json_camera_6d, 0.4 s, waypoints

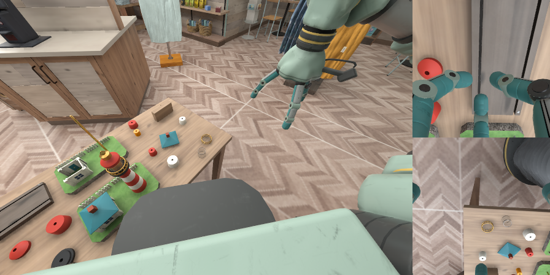R 217 -97 403, 0 62 79, -92 31 -24, 142, tips 0 -82 147, 71 41 147, -71 41 147. L -722 272 401, -1 62 79, -99 -12 8, 24, tips 0 20 147, 17 -10 147, -17 -10 147. Base. Camera 1339, 0 -62 -79
{"right": {"position": [0.217, -0.097, 0.403], "rotation": [0.391, 0.724, -0.568, -0.920, 0.309, -0.239], "gripper": 0.142, "thumb": [0.000, -0.082, 0.147], "index": [0.071, 0.041, 0.147], "middle": [-0.071, 0.041, 0.147]}, "left": {"position": [-0.722, 0.272, 0.401], "rotation": [-0.149, 0.777, -0.612, -0.989, -0.123, 0.085], "gripper": 0.024, "thumb": [0.000, 0.020, 0.147], "index": [0.017, -0.010, 0.147], "middle": [-0.017, -0.010, 0.147]}, "base": [0.000, 0.000, 0.000]}

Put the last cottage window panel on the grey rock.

{"right": {"position": [0.217, -0.097, 0.403], "rotation": [0.391, 0.724, -0.568, -0.920, 0.309, -0.239], "gripper": 0.142, "thumb": [0.000, -0.082, 0.147], "index": [0.071, 0.041, 0.147], "middle": [-0.071, 0.041, 0.147]}, "left": {"position": [-0.783, 0.341, 0.364], "rotation": [-0.495, 0.683, -0.537, -0.869, -0.392, 0.302], "gripper": 0.024, "thumb": [0.000, 0.020, 0.147], "index": [0.017, -0.011, 0.146], "middle": [-0.017, -0.010, 0.146]}, "base": [0.000, 0.000, 0.000]}
